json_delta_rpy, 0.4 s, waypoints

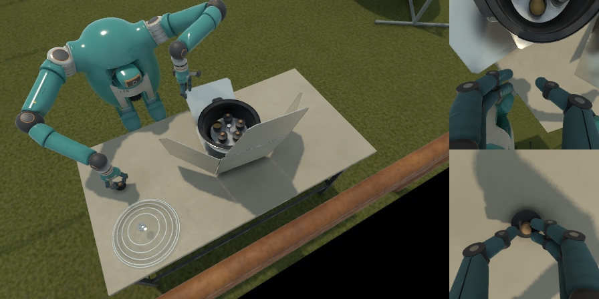R 517 -260 36, 0 1 -100, -6 -100 -1, 19, tips 0 -18 146, 12 18 147, -12 17 147. L 379 216 323, 0 1 -100, 82 -57 -1, 33, tips 0 26 145, 12 -24 146, -12 -25 147. Base. Camera 1215 -30 1185, -46 25 -85, 48 88 0

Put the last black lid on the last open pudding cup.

{"right": {"position": {"x": 0.0, "y": 0.0, "z": -7.0}, "rotation": {"roll": 0.0, "pitch": -0.2, "yaw": 0.0}, "grip": 0.00, "thumb": {"thumb_x": 0.0, "thumb_y": 7.8, "thumb_z": 0.0}, "index": {"index_x": 0.0, "index_y": -7.7, "index_z": 0.0}, "middle": {"middle_x": 0.0, "middle_y": -7.7, "middle_z": 0.0}}, "left": {"position": {"x": -0.1, "y": 0.0, "z": 0.2}, "thumb": {"thumb_x": 0.0, "thumb_y": 0.9, "thumb_z": -0.1}, "index": {"index_x": 0.0, "index_y": 0.1, "index_z": 0.0}, "middle": {"middle_x": 0.0, "middle_y": 0.7, "middle_z": 0.1}}, "base": {"forward": 0.0, "left": -0.1, "turn_left": 0.0}}
